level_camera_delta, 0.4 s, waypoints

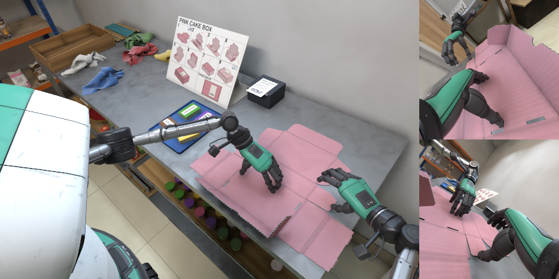R 268 660 416, -28 74 61, -31 -67 68, 70, tips 13 1 124, 21 85 125, 4 86 125, -12 86 122, -28 88 110. L 83 696 494, 3 100 -1, -77 3 63, 96, tips 15 13 123, 21 -104 125, 4 -105 124, -13 -107 122, -28 -105 102. Base. Camera 1510, -7 71 70, 99 10 0

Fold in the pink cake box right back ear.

R485465517500500501487t504510501i500500500m500500500r500500500 L496519501501500504500t500498500i500499500m500499502l500500500 B500500500
